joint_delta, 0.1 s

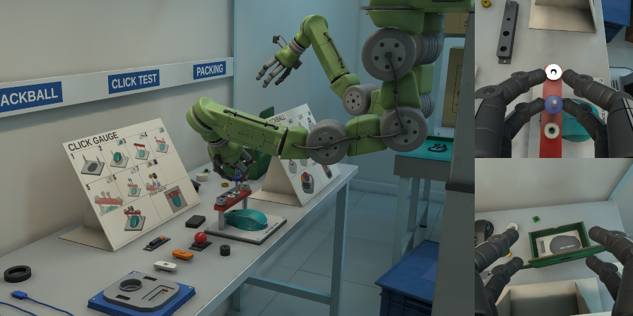R joints 22 -2 79 66 57 -128 125, 603 -352 365, 67 -6 -74, -9 -100 0, 74, tips 18 -45 146, 18 45 147, -18 45 147, -18 -45 147. L joints 12 -16 78 43 101 -145 60, 488 120 150, -3 -66 -75, -100 0 4, 15, tips 19 16 146, 18 -16 147, -18 -17 147, -18 17 147. Torso joints 715. Base. Camera -142 1380 562, 43 -86 -25, -89 -45 1

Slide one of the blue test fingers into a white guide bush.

R500500500500500500500501t500500500i500500500m500499500r500500500 L500506460516471530463499t500500500i500500500m500509497r500490497 B500500500
